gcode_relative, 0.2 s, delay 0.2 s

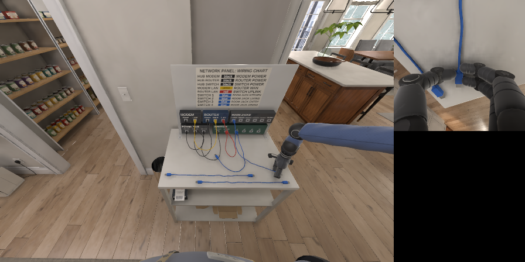R 610 -544 4, -4 -7 -100, 86 -51 0, 8, tips 0 -18 158, 15 10 159, -15 16 160. Base. Head 0 42. Camera 140 -9 816, 74 0 -67, 0 -100 -1

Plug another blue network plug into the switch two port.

G91 G1 X8.3 Y5.7 Z18.3 A0.1 B-0.1 C4.8 S0.0
